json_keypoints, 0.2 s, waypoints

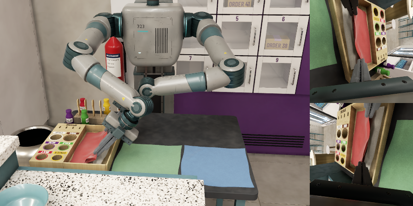R 677 -198 54, -5 -66 -75, 6 75 -66, 2. L 505 -184 56, -4 -66 -75, -6 -75 66, 2. Base. Camera 1724 41 731, -91 -2 -41, -2 100 -1
{"right": {"points": [683.1, -119.1, 144.6, 676.8, -205.9, 61.3, 678.1, -189.5, 47.0]}, "left": {"points": [510.7, -104.8, 146.1, 504.8, -192.0, 63.2, 506.1, -175.7, 48.8]}, "base": [0.0, 0.0, 0.000]}

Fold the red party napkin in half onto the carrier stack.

{"right": {"points": [683.4, -103.6, 132.1, 677.2, -192.1, 50.6, 678.5, -177.4, 37.1]}, "left": {"points": [511.1, -90.2, 133.5, 505.2, -178.4, 51.7, 506.4, -163.7, 38.2]}}
